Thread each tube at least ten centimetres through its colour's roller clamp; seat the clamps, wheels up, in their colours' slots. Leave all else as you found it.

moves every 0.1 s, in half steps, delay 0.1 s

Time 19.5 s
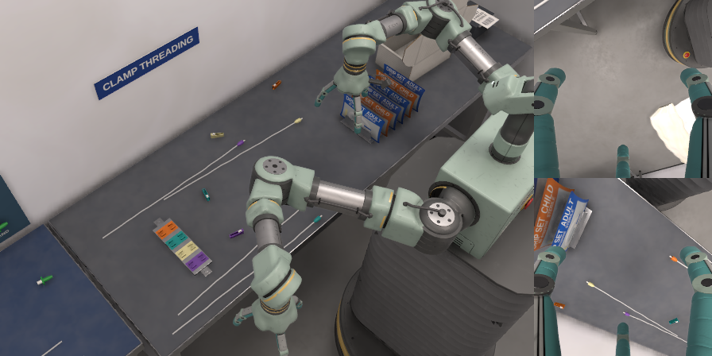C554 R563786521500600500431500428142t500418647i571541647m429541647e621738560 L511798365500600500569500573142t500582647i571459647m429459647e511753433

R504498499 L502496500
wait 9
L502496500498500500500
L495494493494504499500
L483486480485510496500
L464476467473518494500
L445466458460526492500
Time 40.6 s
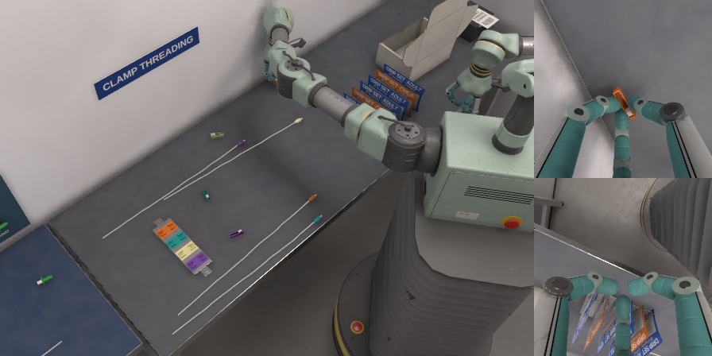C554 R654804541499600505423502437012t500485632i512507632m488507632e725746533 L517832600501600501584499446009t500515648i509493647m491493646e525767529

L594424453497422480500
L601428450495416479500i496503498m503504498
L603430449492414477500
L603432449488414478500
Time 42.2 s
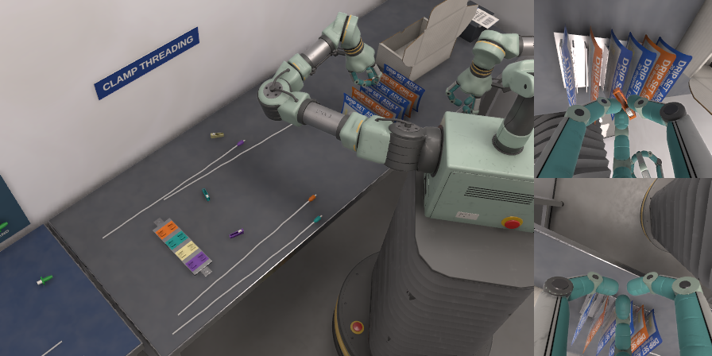C554 R654804541499600505423502437012t500485632i512507632m488507632e725746533 L590804567548588507503490599007t500515647i507493646m492493646e515774515

L528490485489478492500
hold
L503496495498498498500
hold
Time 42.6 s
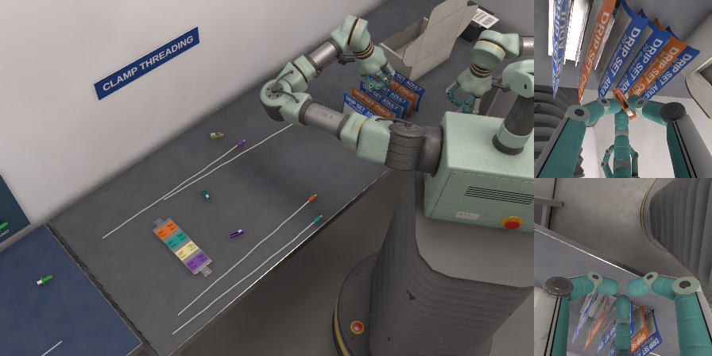C554 R654804541499600505423502437012t500485632i512507632m488507632e725746533 L596802564551585508486499599007t500515647i507493646m492493646e516776516

hold
hold
B496504503
B488512510
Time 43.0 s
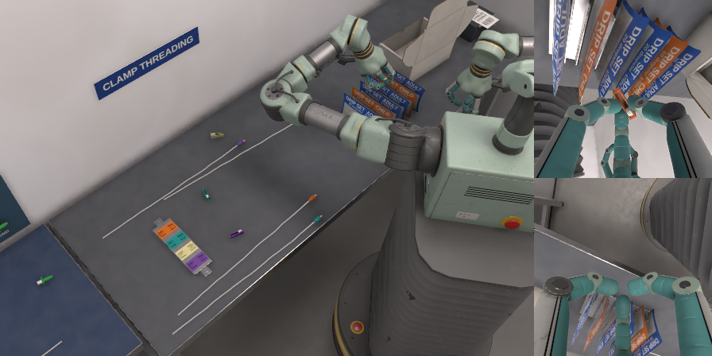C554 R654804541499600505423502437012t500485632i512507632m488507632e724746533 L596802564552585508486500599007t500515647i507493646m492493646e516775517

B479521517
B472529524
B465536529
B459541534
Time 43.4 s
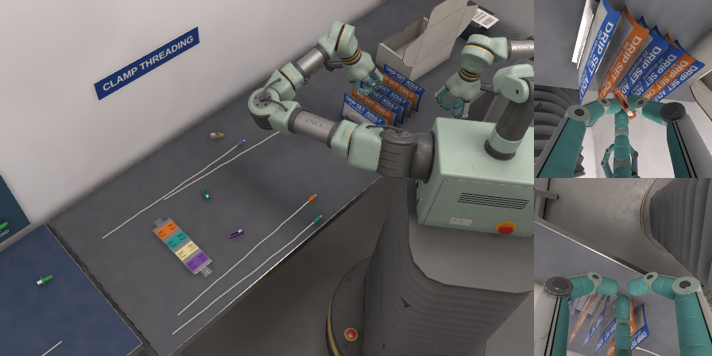C554 R642804535499600505426502433012t500485632i512507632m488507632e712746530 L583802556551585510481500598007t500515647i507493646m492493646e504775504

B454544537
B452546540
B452547540
B453546539
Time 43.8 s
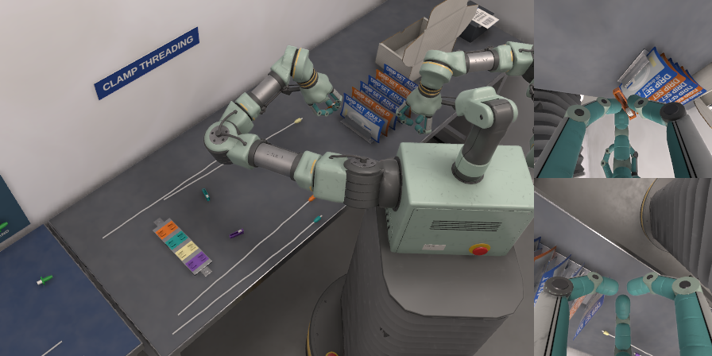C554 R611804519499600505433503426012t500485632i512507632m488507632e682746521 L550802533550585515471500596007t500515647i507493646m492493646e478775474

Li500504499 B455543537
B459539534
B465534529
Li498503499 B473528523
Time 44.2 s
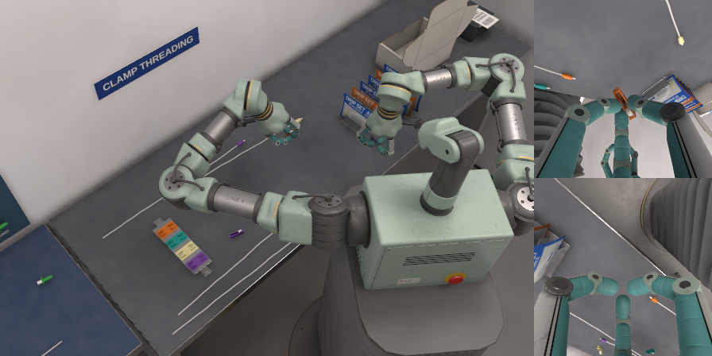C554 R582804499498600505442503419012t500485632i512507632m488507632e653746509 L520802506548585521461500592007t500515647i507493646m492493646e455775440

B481520516
B489511509
B495505504
B496509506
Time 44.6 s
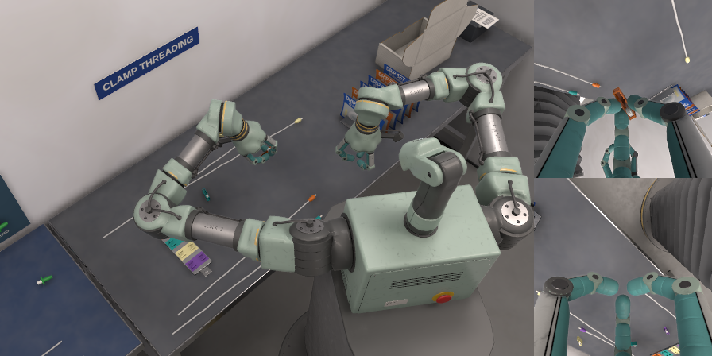C554 R569804488498600505446503416012t500485632i512507632m488507632e640746502 L507802492547585523456500590007t500515647i507493646m492493646e446776424

B491519512
B485530519
B479539526
B474548531
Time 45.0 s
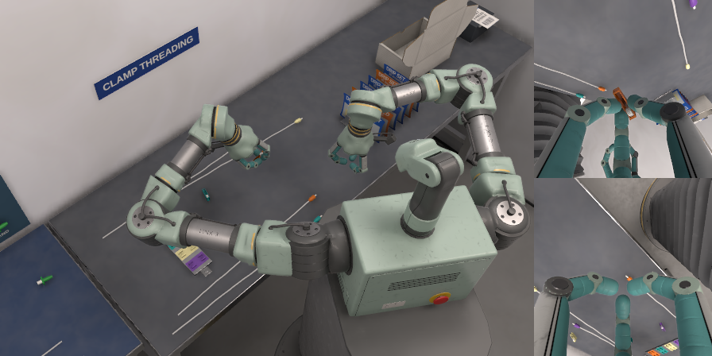C554 R558804482497600504449502414012t500485632i512507632m488507632e622746497 L496802484546586525453500588007t500515647i507493646m492493646e433775407

B471554535
B469557538
L502498502 B468559539
B468559539
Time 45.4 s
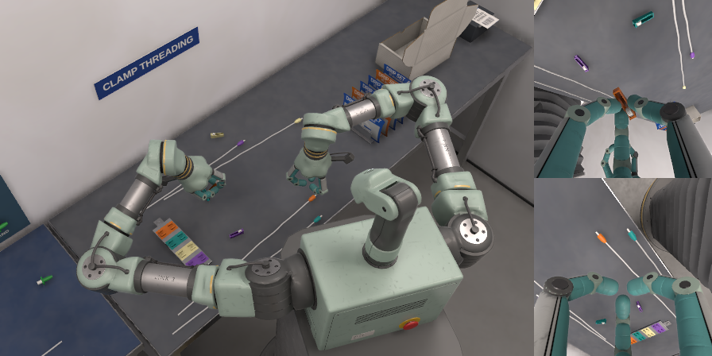C554 R532804465497600504457503410012t500485632i512507632m488507632e599746488 L470802461543585529445500583007t500515647i507493646m492493646e417775383

B469557538
B471552536
B475546531
B480539526
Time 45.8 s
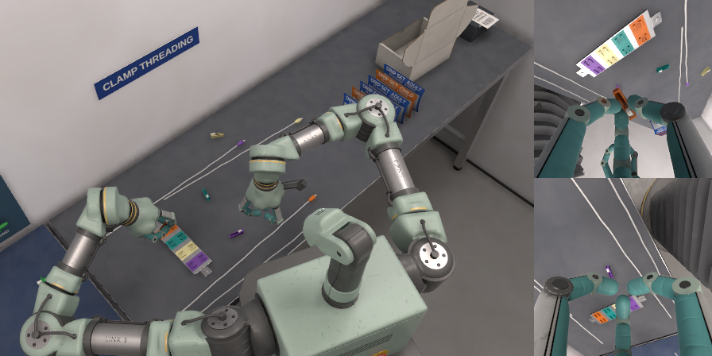C554 R502804441497600504468503405012t500485632i512507632m488507632e567746472 L441802430540585534436500577007t500515647i507493646m492493646e398775348

B485530520
B490520513
Li499504498
hold
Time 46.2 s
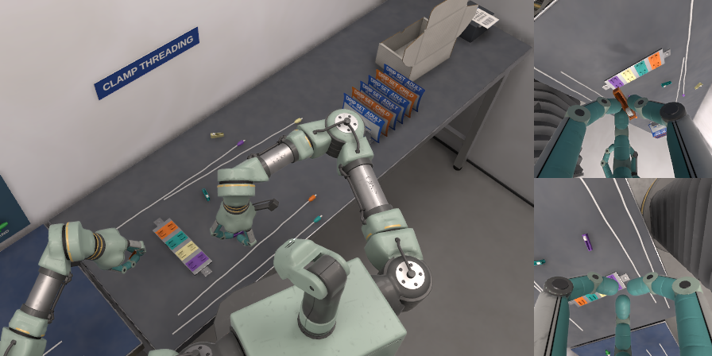C554 R487804427497600504474503404012t500485632i512507632m488507632e550746461 L427802412538585536431500572007t500515647i507493646m492493646e389776328

hold
hold
hold
hold
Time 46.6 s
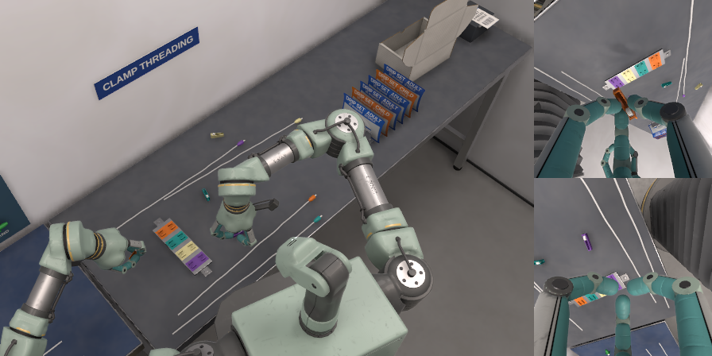C554 R488804428496600503474502404012t500485632i512507632m488507632e550746461 L428802413538585536431500573007t500515647i507493645m492493646e389775327

hold
hold
hold
hold
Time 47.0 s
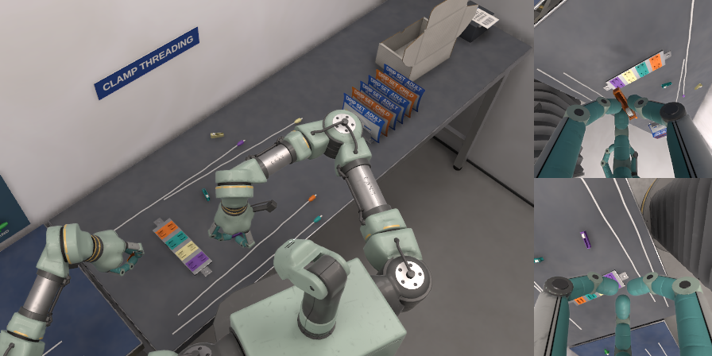C554 R488804427497600504474503404012t500485632i512507632m488507632e550746461 L427802412538585536431500572007t500515647i507493645m492493646e389775327

hold
hold
R502510500
R504524501
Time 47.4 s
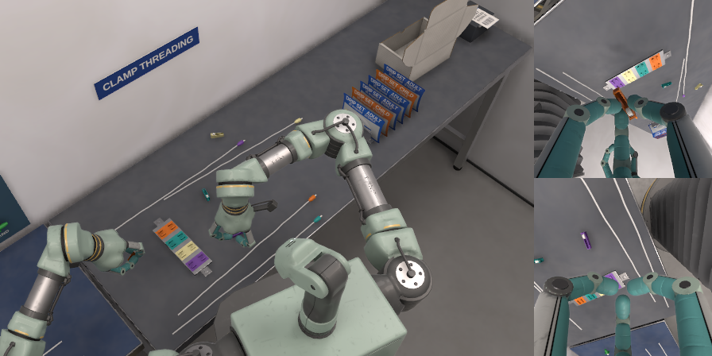C554 R488804427497600503474502404012t500485632i512507632m488507632e550746461 L427802412538585536431500573007t500515647i507493645m492493646e389775327

R505550503500502500500
R505570505
R505592505
R505602505500502500500
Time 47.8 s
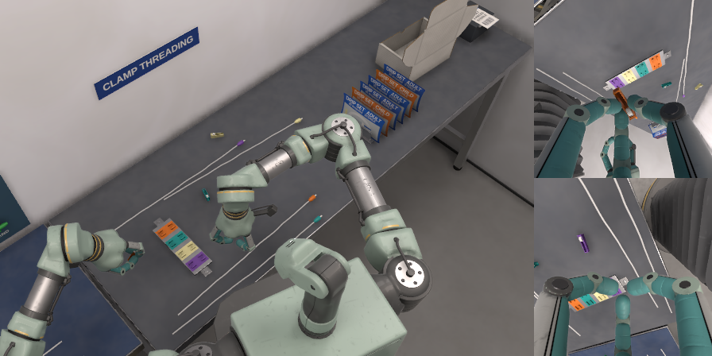C554 R488812428497600503473502404012t500485632i512507632m488507632e550751462 L427802412538585536431500572007t500515647i507493645m492493646e389775327

R505600505
R503586506500504502500
R503562504 Li500504499
R504538501
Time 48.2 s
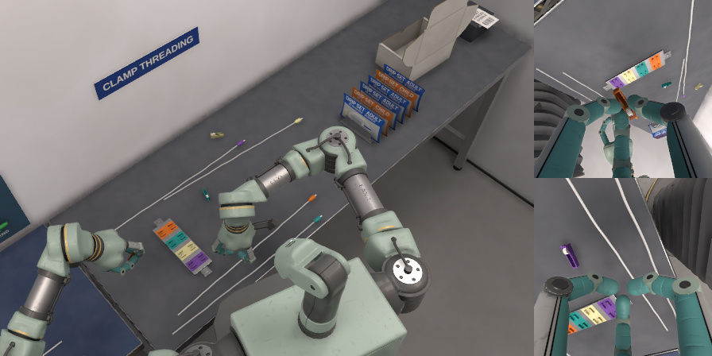C554 R488830429497600503472502404012t500485632i512507632m488507632e550765462 L427802413538585536431500573007t500515647i507493645m492493646e389775327

R502518500
Li498503499
hold
hold
